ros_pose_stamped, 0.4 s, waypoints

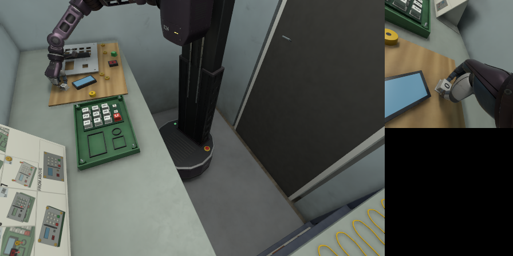R 531 -360 882, 0 0 -100, 85 53 0, 11, tips 13 21 104, 13 54 105, 6 36 60, -9 34 53, -18 33 49. Base. Camera 678 597 1501, -51 -39 -77, -68 73 7
pose: {position: {x: 0.5313, y: -0.3599, z: 0.8816}, orientation: {x: 0.484, y: 0.875, z: 0.001, w: 0.001}}
gripper: {position: 0.0112}
thumb: {thumb_x: 0.0127, thumb_y: 0.0213, thumb_z: 0.1039}
index: {index_x: 0.0130, index_y: 0.0540, index_z: 0.1047}
middle: {middle_x: 0.0056, middle_y: 0.0363, middle_z: 0.0596}
ring: {ring_x: -0.0085, ring_y: 0.0337, ring_z: 0.0532}
little: {little_x: -0.0176, little_y: 0.0326, little_z: 0.0486}
base: {forward: 0.0000, left: 0.0000, turn_left: 0.000}

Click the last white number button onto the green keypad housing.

pose: {position: {x: 0.5264, y: -0.3422, z: 0.9407}, orientation: {x: 0.472, y: 0.882, z: -0.002, w: -0.002}}
gripper: {position: 0.0000}
thumb: {thumb_x: 0.0137, thumb_y: 0.0363, thumb_z: 0.0999}
index: {index_x: 0.0150, index_y: 0.0410, index_z: 0.1007}
middle: {middle_x: 0.0056, middle_y: 0.0363, middle_z: 0.0550}
ring: {ring_x: -0.0085, ring_y: 0.0337, ring_z: 0.0512}
little: {little_x: -0.0173, little_y: 0.0326, little_z: 0.0455}
base: {forward: 0.0001, left: 0.0000, turn_left: 0.000}
